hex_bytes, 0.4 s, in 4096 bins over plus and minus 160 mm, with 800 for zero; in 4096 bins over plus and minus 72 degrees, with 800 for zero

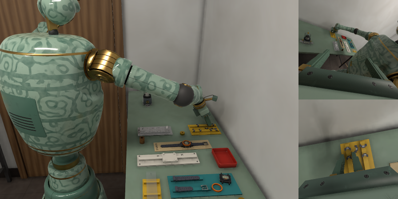R 326 666 1099, 46 88 6, 12 0 -99, 23. L -443 279 1283, 80 30 -51, -39 -39 -84, 110. Base. Camera 1499, 0 43 90, 100 0 0

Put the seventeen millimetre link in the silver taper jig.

7F7807817800800800C9F800800800800800800000800800800
